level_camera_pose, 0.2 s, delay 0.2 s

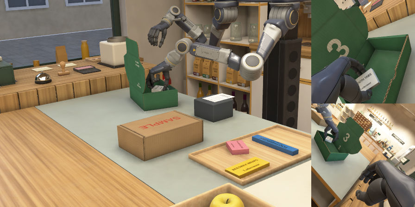R -3 324 2257, -21 94 -27, -58 -34 -74, 26, tips 15 27 124, 21 67 125, 4 67 126, -12 68 121, -27 70 109. L -11 459 1800, -9 100 4, 95 10 -31, 40, tips 16 -19 124, 24 -74 125, 6 -74 125, -10 -43 56, -22 -42 51. Base. Camera 1338, -1 28 96, 100 5 0
R499581814479594473442466426026t500500500i500500500m500500500r500500500l500500500 L497615700491600504595510469040t500500500i500500500m500500500r500500500l500500500 B500500500

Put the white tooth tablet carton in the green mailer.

Rt500500499i500501500l500501500 L497630700500600500596500470025t500492499i499504500m500504499r500501500
